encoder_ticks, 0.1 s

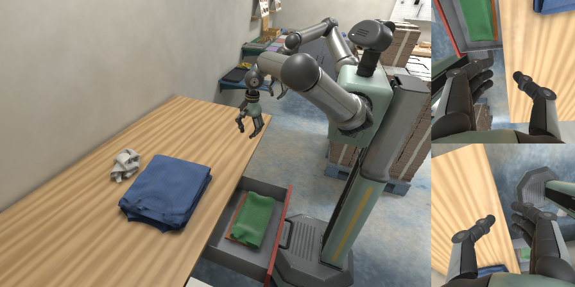R joints 143 47 -127 126 -75 30 -9, 424 -255 1080, -1 0 -100, -99 16 1, 28, tips 0 -24 144, 23 22 146, 0 22 147, -23 22 147. L joints 138 44 -122 122 -76 30 -27, 443 226 1082, -1 1 -100, 99 -16 -1, 36, tips 0 27 145, 23 -26 146, 0 -26 147, -23 -26 146. Torso joints 726. Base. Camera 211 1145 1635, 32 -77 -55, -91 -40 3
3674,2585,604,3485,1200,2391,1941,28,0,-24,144,23,22,146,0,22,147,-23,22,147,3617,2544,655,3437,1187,2386,1742,36,0,27,145,23,-26,146,0,-26,147,-23,-26,146,726,0,0,2048

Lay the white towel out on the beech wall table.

3671,2584,601,3478,1200,2390,1935,28,0,-24,145,23,22,146,0,21,147,-23,21,147,3614,2539,654,3430,1189,2387,1740,36,0,28,145,23,-26,146,0,-26,147,-23,-26,146,726,7,2,2048
